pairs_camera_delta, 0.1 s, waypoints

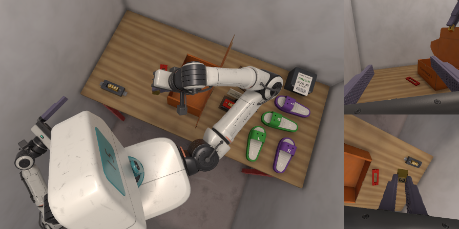R -50 -96 766, -41 0 91, -90 -16 -40, 17. L -391 -21 844, 64 -74 18, 76 59 -28, 128. Base. Camera 1940, 0 -23 -97

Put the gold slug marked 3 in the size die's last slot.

R: position x=-125 y=-35 z=+67 rotation rx=+15.1 ry=+14.9 rz=-31.8 grip=-17 | L: position x=-1 y=+0 z=+0 rotation rx=+0.1 ry=-0.6 rz=+0.4 | base forward=+0 left=+0 turn_left=+0.0
